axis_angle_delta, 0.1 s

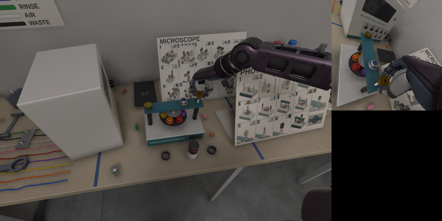R 512 -222 188, 0 -1 -100, 74 67 -1, 21, tips 13 21 104, 20 55 105, 4 55 104, -9 36 47, -18 35 43. Base. Head -12 48. Camera 128 -19 565, 65 -14 -74, -21 -98 0

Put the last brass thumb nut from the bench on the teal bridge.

position: 0.0 0.0 -0.2; rotation: 0.74 -0.08 -0.67 0.7; gripper: 0.6; thumb: 0.2 1.5 -0.4; index: -0.2 -0.8 -0.2; middle: 0.0 -0.5 -0.2; ring: 0.0 0.0 0.0; little: 0.1 -0.1 0.1
base: 0.0 0.0 0.0
